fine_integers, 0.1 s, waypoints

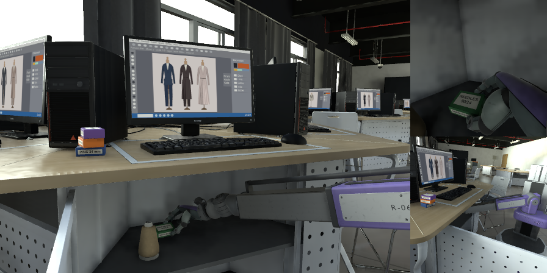R 635 -711 44, 72 9 -69, 32 -92 21, 47, tips 14 14 122, 23 76 123, 6 75 123, -8 28 65, -17 31 57. Camera 665 366 498, -15 -98 -11, -99 15 1
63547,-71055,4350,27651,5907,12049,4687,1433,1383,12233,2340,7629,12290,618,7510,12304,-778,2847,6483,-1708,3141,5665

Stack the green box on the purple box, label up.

61015,-67651,5350,27656,5897,12079,3287,1529,2949,12007,2272,6823,12213,556,6707,12122,-785,2850,6382,-1678,3152,5719
